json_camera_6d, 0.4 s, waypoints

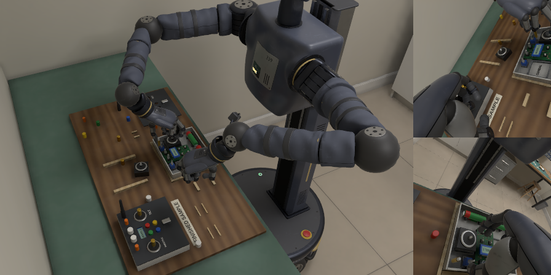R -134 -8 1361, -1 71 70, 99 -9 11, 57, tips 15 10 124, 24 83 126, 7 83 125, -10 41 61, -21 39 56. L -26 115 1148, -1 72 69, 98 13 -12, 15, tips 17 -25 106, 17 -68 108, 6 -44 74, -10 -40 66, -21 -39 60. Base. Camera 1018, 1 -72 -69
{"right": {"position": [-0.134, -0.008, 1.361], "rotation": [-0.139, -0.695, 0.706, 0.990, -0.090, 0.106], "gripper": 0.057, "thumb": [0.015, 0.010, 0.124], "index": [0.024, 0.083, 0.126], "middle": [0.007, 0.083, 0.125], "ring": [-0.010, 0.041, 0.061], "little": [-0.021, 0.039, 0.056]}, "left": {"position": [-0.026, 0.115, 1.148], "rotation": [0.175, -0.680, 0.712, 0.985, 0.127, -0.120], "gripper": 0.015, "thumb": [0.017, -0.025, 0.106], "index": [0.017, -0.068, 0.108], "middle": [0.006, -0.044, 0.074], "ring": [-0.010, -0.040, 0.066], "little": [-0.021, -0.039, 0.060]}, "base": [0.000, 0.000, 0.000]}

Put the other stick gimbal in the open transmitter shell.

{"right": {"position": [-0.174, 0.017, 1.316], "rotation": [0.573, -0.571, 0.588, 0.820, 0.401, -0.409], "gripper": 0.058, "thumb": [0.015, 0.010, 0.124], "index": [0.024, 0.083, 0.126], "middle": [0.006, 0.083, 0.125], "ring": [-0.010, 0.042, 0.064], "little": [-0.021, 0.039, 0.060]}, "left": {"position": [-0.026, 0.115, 1.148], "rotation": [0.174, -0.680, 0.712, 0.985, 0.126, -0.120], "gripper": 0.015, "thumb": [0.017, -0.025, 0.106], "index": [0.017, -0.067, 0.108], "middle": [0.006, -0.044, 0.074], "ring": [-0.010, -0.040, 0.066], "little": [-0.021, -0.039, 0.060]}, "base": [0.000, 0.000, 0.001]}
